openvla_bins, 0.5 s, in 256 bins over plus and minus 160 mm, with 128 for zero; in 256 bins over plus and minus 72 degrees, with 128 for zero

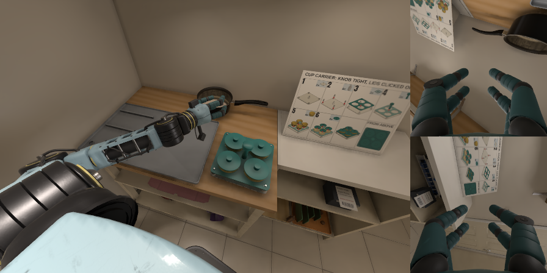R 539 187 341, 44 -52 73, 9 -78 -62, 36, tips 19 -26 131, 19 26 131, -19 26 131, -19 -26 131. L 44 -121 571, 65 -49 58, -72 -17 67, 34, tips 19 25 131, 19 -25 131, -19 -25 131, -19 25 131. Base. Head 32 49. Camera 1010, 0 -66 -75

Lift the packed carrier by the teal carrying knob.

128 128 128 128 128 128 81 128 128 128 128 128 128 128 128 128 128 128 128 115 134 121 152 116 141 77 128 128 128 128 128 128 128 128 128 128 128 128 128 128 128 128 128
